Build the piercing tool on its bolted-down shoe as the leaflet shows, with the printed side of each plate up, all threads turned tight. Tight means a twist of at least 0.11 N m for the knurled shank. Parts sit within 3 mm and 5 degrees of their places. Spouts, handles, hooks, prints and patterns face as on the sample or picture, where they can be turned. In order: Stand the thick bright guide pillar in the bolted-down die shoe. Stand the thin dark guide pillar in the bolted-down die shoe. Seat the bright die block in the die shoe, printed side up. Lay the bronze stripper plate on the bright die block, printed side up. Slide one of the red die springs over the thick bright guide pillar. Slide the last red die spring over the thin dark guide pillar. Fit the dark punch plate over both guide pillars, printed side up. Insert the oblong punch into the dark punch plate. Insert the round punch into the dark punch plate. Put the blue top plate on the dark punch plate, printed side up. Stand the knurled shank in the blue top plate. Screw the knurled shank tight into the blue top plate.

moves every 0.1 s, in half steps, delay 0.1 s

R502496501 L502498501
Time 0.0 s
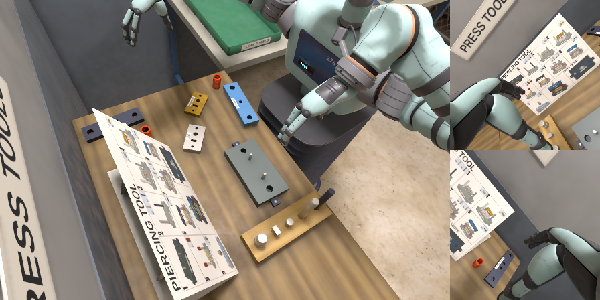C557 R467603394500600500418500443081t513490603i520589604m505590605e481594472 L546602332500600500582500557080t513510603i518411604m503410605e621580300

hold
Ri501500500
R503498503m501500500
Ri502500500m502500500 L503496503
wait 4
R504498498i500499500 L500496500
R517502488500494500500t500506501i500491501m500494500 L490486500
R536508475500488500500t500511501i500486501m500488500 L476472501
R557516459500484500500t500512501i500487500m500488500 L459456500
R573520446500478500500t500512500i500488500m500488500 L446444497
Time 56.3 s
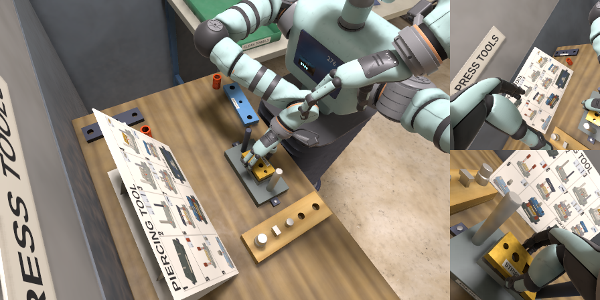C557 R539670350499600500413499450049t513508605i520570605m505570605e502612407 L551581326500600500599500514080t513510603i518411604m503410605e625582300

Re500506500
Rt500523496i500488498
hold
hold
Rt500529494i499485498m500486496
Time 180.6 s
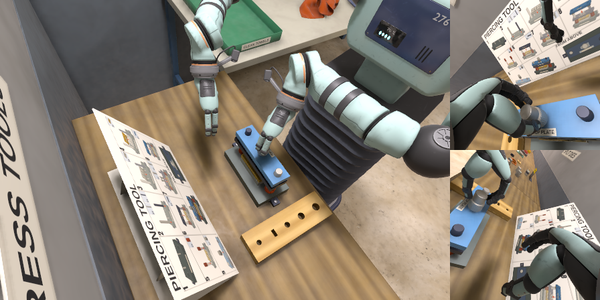C557 R503640363500600500509499400065t513500604i520578605m505579605e514603456 L539645351499600500545500589025t513479604i520442605m505442605e599592315

L506498497500516500500t500496500i500505500m501500500
L504498499500550500500t499500500i500501500m500501500
L504498501500586500500t500493498i499503499m500504499
L506498500500602500500t500487496i499506498m500507497
L504498499500606500500t501483494i499509497m500508496
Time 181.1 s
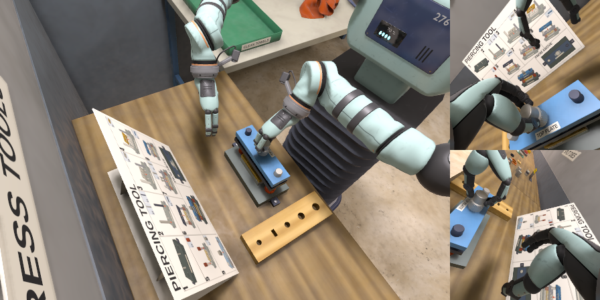C557 R503640362500600500509499400065t513500604i520578605m505579605e514603456 L539646350500600500581500559020t514476604i520445606m505444606e605596308

L503498500500606500500
L503496500500606500500t500484495i499509497m499509497
L503496500500606500500
L503498500500604500500
L501496499501604501500
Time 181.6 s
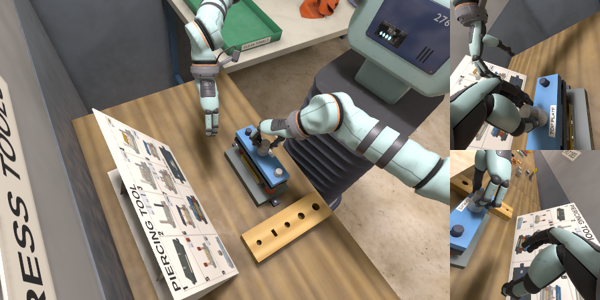C557 R503640362500600500509500400065t513500604i520578605m505579605e514603456 L540646350501600499593499463018t513476604i520446605m505444605e617593296

L501496499503604500500
L501496499501604499500
L501496501500604500500
L501496501501606501500
L501496501501604499500
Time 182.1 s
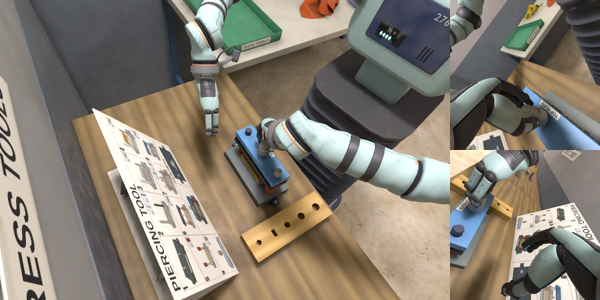C557 R503640362500600500509500400065t513500604i520578605m505579605e514603456 L540646350499600499520499402018t514476604i520446605m505445605e611594301

L503496503501598499500
L503496503500588500500
L503496503499554501500
hold
L504496501499502499500
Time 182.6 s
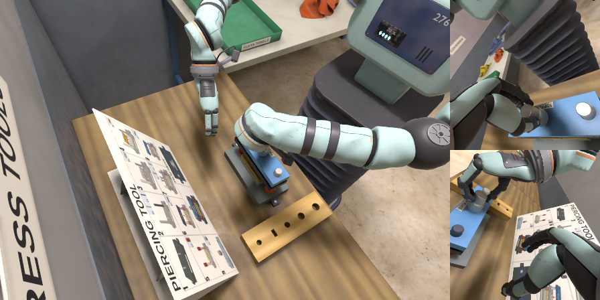C557 R503640362500600500509500400065t513500604i520578605m505579605e514603456 L539646350499600500451500413018t514476604i521446605m505445605e597593319

hold
hold
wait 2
L503496503t499491498i499504499m500504499
L501494504500496500500t500499500i500501500m500501500
L503494503500492500500t500501500i500499500m500499500
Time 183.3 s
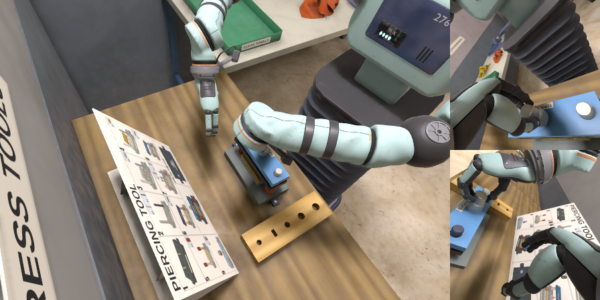C557 R503640362500600500509500400065t513500604i520578605m505579605e514603456 L539646350500600500451500413019t514477604i520446605m505445605e596592320

L503496503500484500500t500501500i500498500m500498500
L504498501500450500500t500501500i500497500m500497500
L503496500500414500500t499502500i500497500m500497500e555510424
L506496497500400500500t499503499i500496500m500496500
L507498499501396501500t499503499i500496500
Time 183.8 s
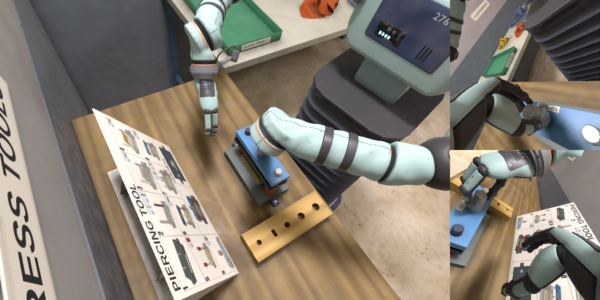C557 R503640363500600500509499400065t513500604i520578605m505579605e514603456 L539645350500600499497499400026t514481605i521442605m505442605e603594310

L504498499501394501500t499502500m501497500
L503498500501396501500i499498500
L501498501501398501500
L504498501501400501500
L504496501500400500500
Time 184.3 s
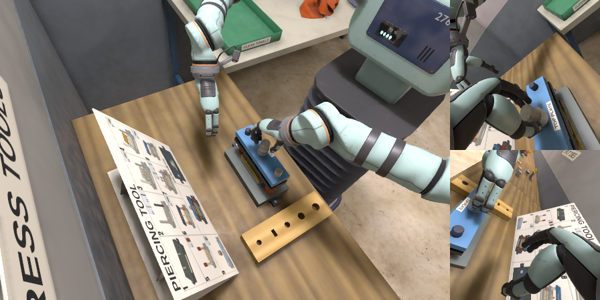C557 R503640362500600500509500400065t513500604i520578605m505579605e514603456 L539646350501600499582499443032t513483605i520438605m506438605e616588296

L501496501501398501500
L500496500500394503500
L501494499499394501500
L500494500499394501500
L500496500499394501500
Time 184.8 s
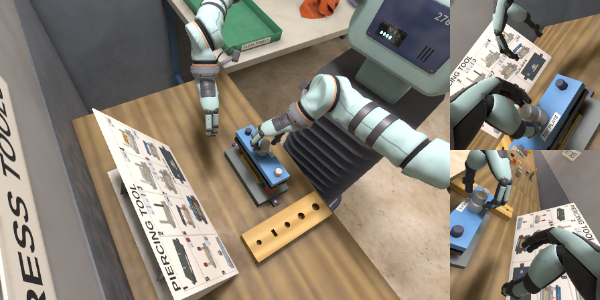C557 R503640362500600500509500400065t513500604i520578605m505579605e514603456 L540646350501600501593499536032t513483605i520438605m506438605e611590300

L501498499497400500500e442488567
L503496500497412500500t500497500i500502500m500502500
L503496500497446500500t500494500i500504500m500505500
L504496499499482499500i500504500
L506498497499502499500t500495500i500504500m500505500
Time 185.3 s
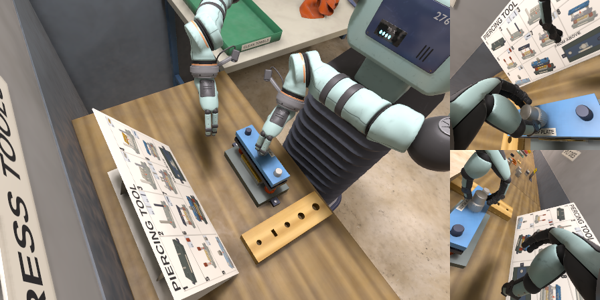C557 R503640363500600500509500400065t513500604i520578605m505579605e514603456 L539645351499600500547500588028t513481605i520440605m506440605e598587315

L504498499500514500500t500495500i500504500m499500500
L503498500501546499500t499501500i500504500m500499500
L504498501501582499500i500502500
L504498499500600500500t500493498i500502499m500505499
L506498497499606501500t501486496i499506498m500508497e559506437
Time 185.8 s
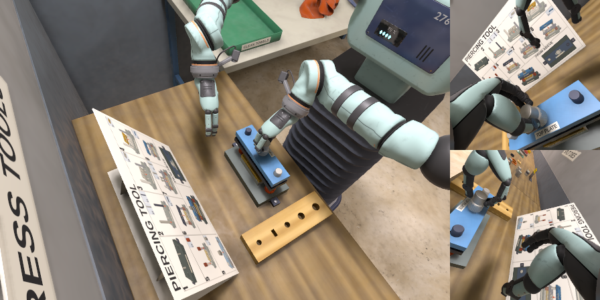C557 R503640362500600500509499400065t513500604i520578605m505579605e514603456 L539646351501600500580499561022t513478605i520444605m505442605e603590309

L504496499501606501500t501481494i499508497m499510496
L503496500501606501500m500509497
L506498500500606500500t500484495i499508498
L504496499501606499500
L501496499503602500500t501484495
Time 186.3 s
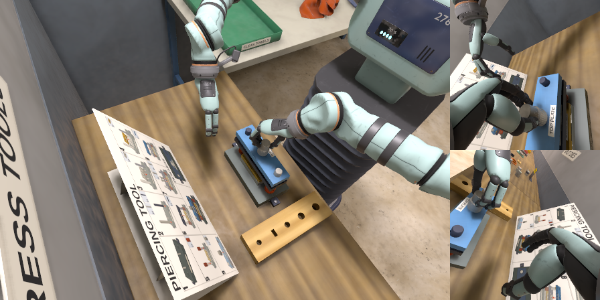C557 R503640362500600500509500400065t513500604i520578605m505579605e514603456 L540646350501600499594498465018t513475604i520445605m506443605e616588296

L499496499501600501500
L500496500501602501500
L501496501503604500500
L501496501503606500500
L501496501501604499500
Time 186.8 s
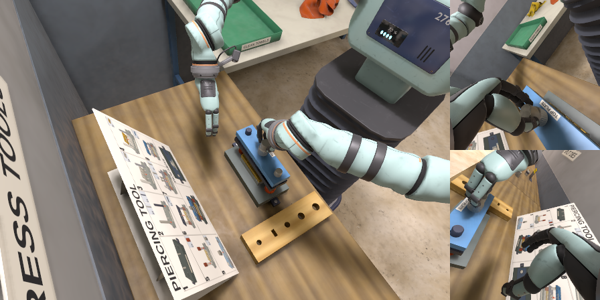C557 R503640362500600500509500400065t513500604i520578605m505579605e514603456 L540646350500600499523499403018t513475604i520445605m506444605e611592300

L501496504500600500500
L501496504500592500500
L503496503500560500500
L503494503500524500500
hold
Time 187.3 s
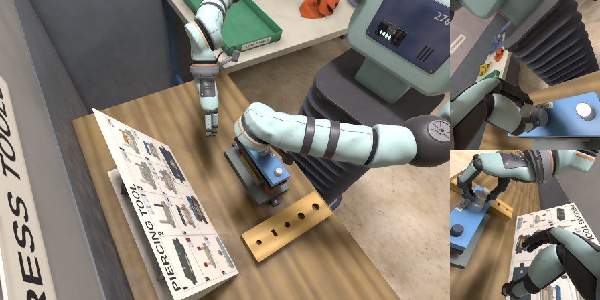C557 R503640362500600500509500400065t513500604i520578605m505579605e514602456 L539646350500600500453500412018t514476604i520445605m506444605e596591320

hold
L503496503500498500500t499486495i499506498m499507497
L503496503500496500500t500494498i500503499m500503499
L503496503500492500500t500501500i500499500m500499500
L503496503500484500500t500501500
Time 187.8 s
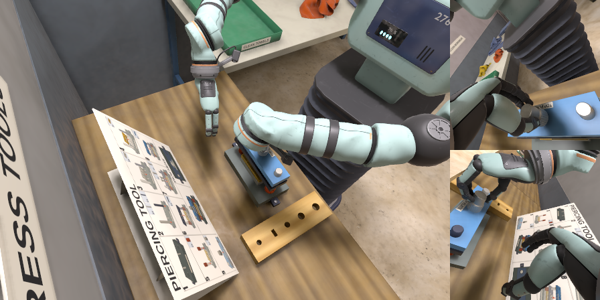C557 R503640362500600500509500400065t513500604i520578605m505579605e514602456 L539646350500600500452500412019t514477604i520445605m506444605e596591320

L501496501500450500500t500501500i500498500m500498500
L503498500500414500500t500501500i500497500m500497500
L506498497501400501500t500504500i500495500m500495500e565506415
L506496497501396501500t500504500
L504496499501394501500t499503500
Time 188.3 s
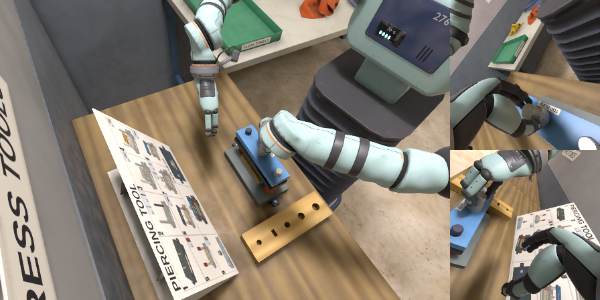C557 R503640362500600500509500400065t513500604i520578605m505579605e514603456 L539646350500600499507499400027t514480605i520441605m506441605e607593306

L503496500501394501500
L504498501500400500500
L506498503500406500500e507468487
L503498503501402501500
L500496500501396501500
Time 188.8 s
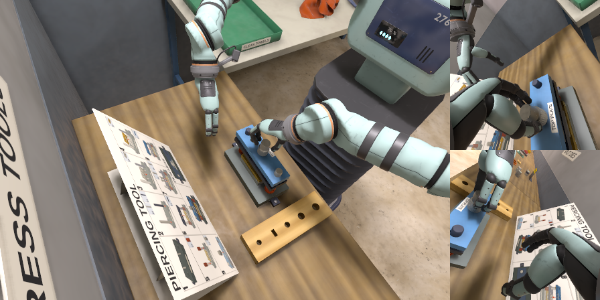C557 R503640363500600500509500400065t513500604i520578605m505579605e514603456 L540646350502600499590498457032t513483605i520439605m506438605e615584295

L500494500500394503500
L501496499499394501500
L501496499499394501500
L501496499497394500500
L501496499497400500500
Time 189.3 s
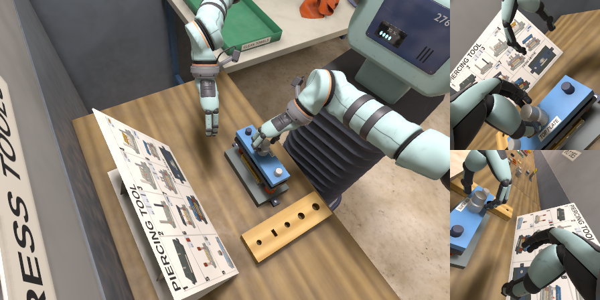C557 R503640362500600500509500400065t513500604i520578605m505579605e514603456 L539646350500600501585499553032t513483605i520439605m506438605e607587303

L503498500497410500500t500497500i500501500m500502500
L503496500497442500500t500494500i500504500m500505500
hold
L504498499499500499500t500495500i500504500m500505500
L504498499500510500500t500495500i500504500m500505500
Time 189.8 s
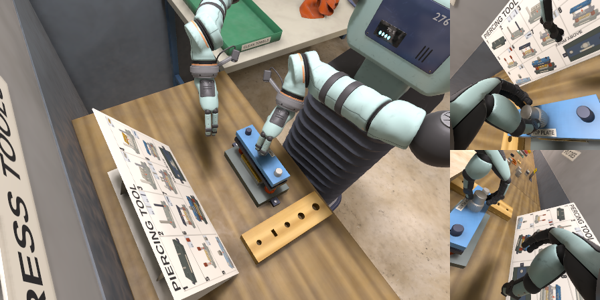C557 R503640363500600500509500400065t513500604i520578605m505579605e514603456 L539646350500600500546500589023t513478605i520442605m506443605e597584316

L504498499500542500500t500501500i500504500m500501500
L504498499501580499500i500504500
L504498499501600499500t499497499i499500500m500502499
L504498499500606500500t500489497i499503499m500505498e559510437
L504498499501606501500t500483495i499506498m499508497
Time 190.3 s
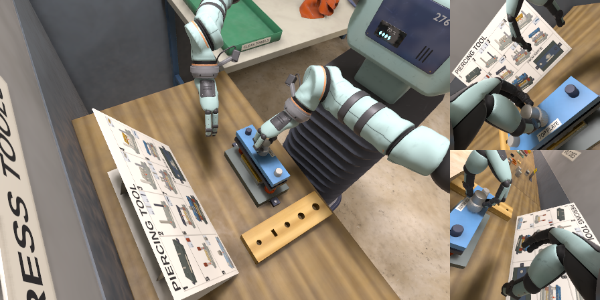C557 R503640362500600500509500400065t513500604i520578605m505579605e514603456 L539646350501600500589499546021t514478605i520445605m506444605e606589305

L503498500501606501500t501481494i499509497m499509497
L503498500500604500500
L503498497500602500500t500482495
L503496497503598500500
L500496497503596500500t500483495
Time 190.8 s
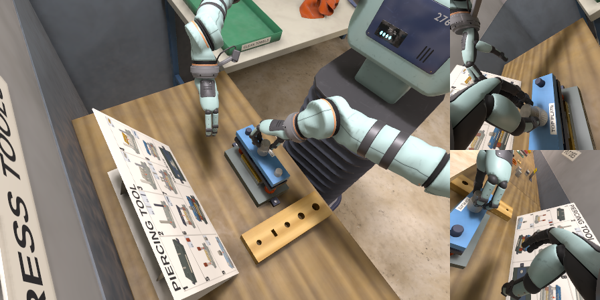C557 R503640362500600500509500400065t513500604i520578605m505579605e514603456 L540646350501600499587498451018t514476604i520445605m505445605e616585295

L499496499501598501500
L501496499501602501500
L501496501503604500500
L501498501503604500500
L501496501503602500500
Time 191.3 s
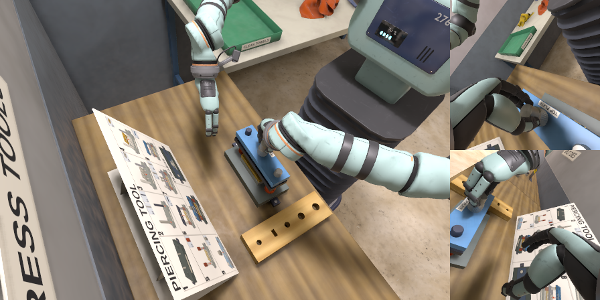C557 R503640362500600500509500400065t513500604i520578605m505579605e514603456 L539646350500600499510499401018t514476605i520445605m505445605e609592303

L503496503500596500500
L503496503500572500500
L503496503500534500500
hold
hold
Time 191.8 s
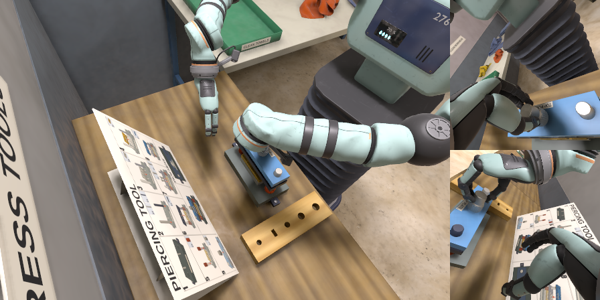C557 R503640363500600500509500400065t513500604i520578605m505579605e514603456 L539646350500600500451500413018t514476605i520445605m505445605e596591320

hold
L503496503t499491498i499504499m500505499
L504496504500496500500t501500500i500501500m500501500
L504496504500492500500t500501500i500499500m500499500
L503496503500484500500t500501500i500498500m500498500
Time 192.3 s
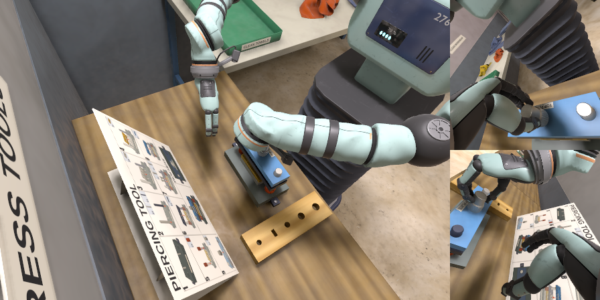C557 R503640362500600500509500400065t513500604i520578605m505579605e514603456 L539646350500600500453500412020t514478605i520445605m505445606e596591320

L503498500500450500500t500500499i500497500m500497500
L503498500500414500500t500501500i500497500m500496500e555506422
L504496499500400500500t499504499i500496500m500495500
L507496499501396501500
L504496499501394501500i500497500
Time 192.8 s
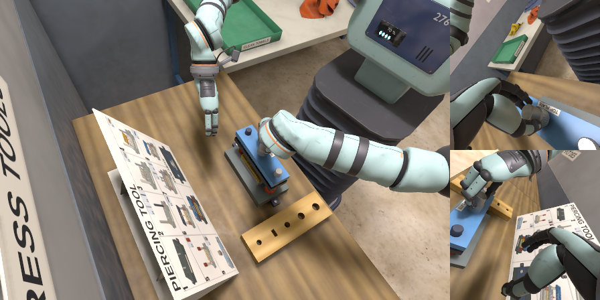C557 R503640362500600500509500400065t513500604i520578605m505579605e514603456 L539646350501600499507499400027t514481605i520441605m505441605e606592306

L503498500501396501500t499501500
L503498500501402501500
L504498501501408501500
L504498504500406500500e500502500
L501496501500400500500t500499500
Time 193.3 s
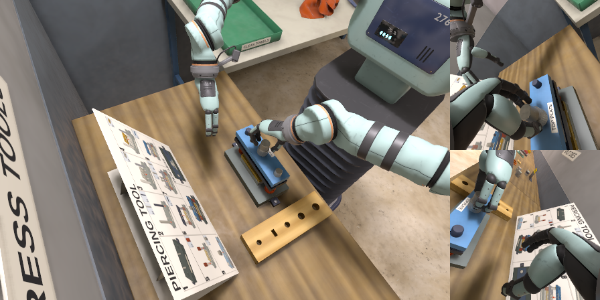C557 R503640362500600500509500400065t513500604i520578605m505579605e514603456 L540646350501600499590498456032t513484604i520438605m505438606e615581295

L500494497500396503500
L501494499500394503500
L500496500499394501500
L500496500497394500500
L503496500497398500500
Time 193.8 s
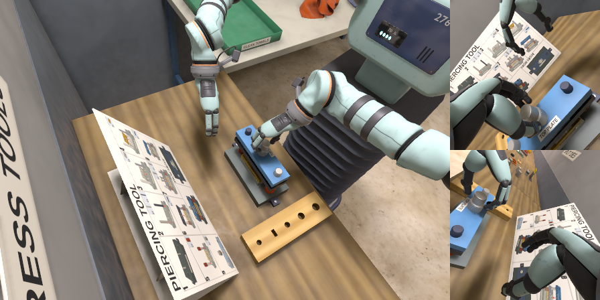C557 R503640362500600500509500400065t513500604i520578605m505579605e514603456 L539646350500600501586499551032t513483604i520438605m505438606e607587303

L503498500497406500500t500499500m501502499e444468571
L503496500497438500500t500495500i500504500m501506499
Lm500505500
L504496499499500499500i500504500m500504500
L506498497499510499500t500496500i500504500m500499500
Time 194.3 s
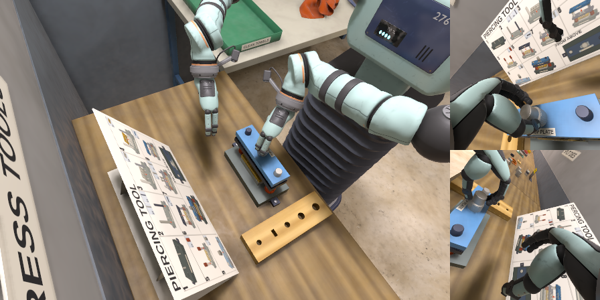C557 R503640363500600500509500400065t513500604i520578605m505579605e514603456 L539646351500600500546500589025t513479604i520441605m506442605e596581316

L504498499501538499500i500504500
L503498500501576499500t499501500i500504500
L504498499500598500500t500497499i499501499m500503499e556522432
L504498499501606501500t500490497i499504499m499507498
L504498499501606501500t501483495i498507498m499509497
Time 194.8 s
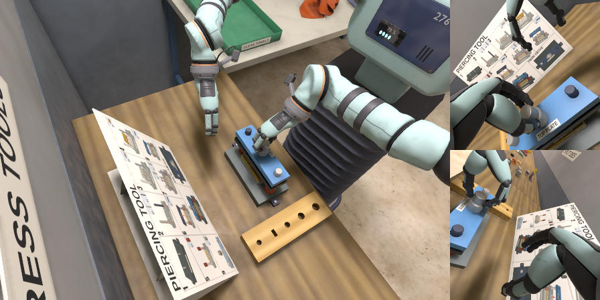C557 R503640362500600500509499400065t513500604i520578605m505579605e514603456 L539646351501600500588499547021t513477604i520445605m506443605e604585306

L504496499501606501500
L504498499500604500500i499508498m500508498
L504498499500598500500
L503498497503594500500
L500498497503592500500t500485495m500508497
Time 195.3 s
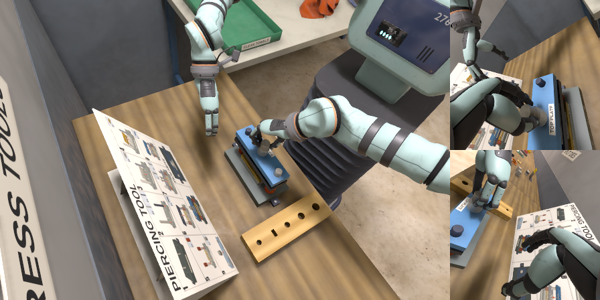C557 R503640362500600500509500400065t513500604i520578605m505579605e514603456 L540646350501600499589498454018t514475604i520445605m505444605e615583295

L500496497501592501500
L500496500501598501500
L501498501503604500500
L501498501501606499500
L500496503501604499500
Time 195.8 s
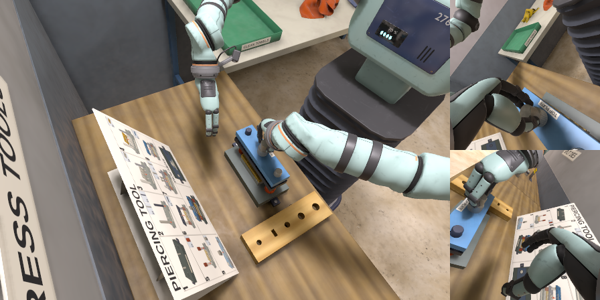C557 R503640362500600500509500400065t513500604i520578605m505579605e514603456 L540646350500600499516499401018t514475604i520446605m505444605e610590302

L501496504501598499500t498485495
L503496503501582501500
L503496503501546501500
hold
hold
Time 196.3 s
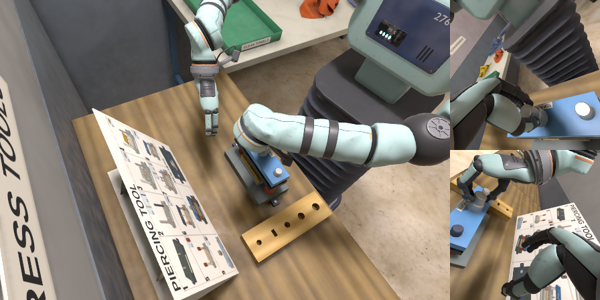C557 R503640362500600500509500400065t513500604i520578605m505579605e514603456 L539646350500600501451501413018t514476604i520446605m505445605e596591320

L501496504499500501500t498486496i499506498m500506498
L501496504497496500500t499494498i500503499m500503499
L501496504500492500500t500501500i500499500m500499500
L500496503500484500500
L500496503500450500500t500501500i500498500m500498500
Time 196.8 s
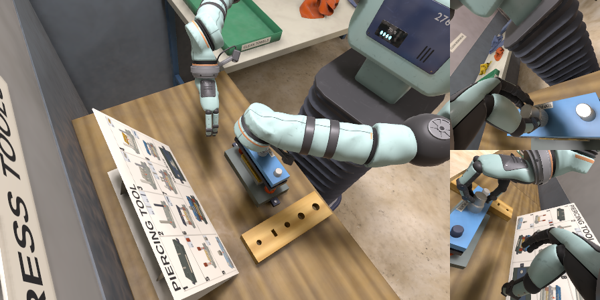C557 R503640362500600500509500400065t513500604i520578605m505579605e514603456 L539646350500600499455500411021t514478604i521445605m505444605e596591320

L503498500500414500500t500501500i500498500m500497500
L506498497501398501500t500503500i500496500m500496500
L507496499500396503500t500503500
L506496500500396503500m500499500
L503498500501396501500t499502500i500498500m500499500e535454455
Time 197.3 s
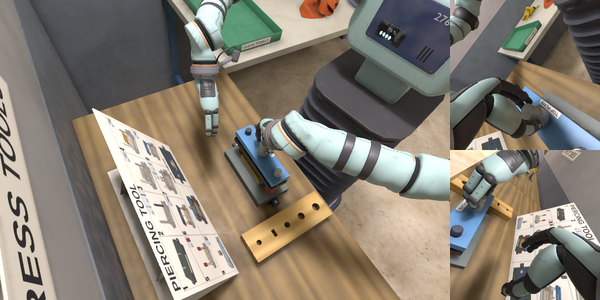C557 R503640362500600500509500400065t513500604i520578605m505579605e514603456 L539646350501600498536498407028t514481604i521440605m505440605e610592302

L501498501501400501500
L503496503501404501500t499501500e507468487
L503496503501404501500
L501496501501398501500
L501496499500394503500t499500500i499500500
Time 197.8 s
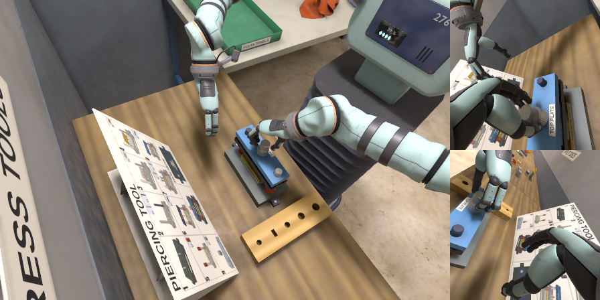C557 R503640362500600500509500400065t513500604i520578605m505579605e514603456 L539646350502600499597498475031t513483604i521439605m505439605e615583295

L501496499499394504500
L500496500499394501500
L500496500499394501500
L501496499497400500500
L503496500497410500500t500498500i500501500m500501500
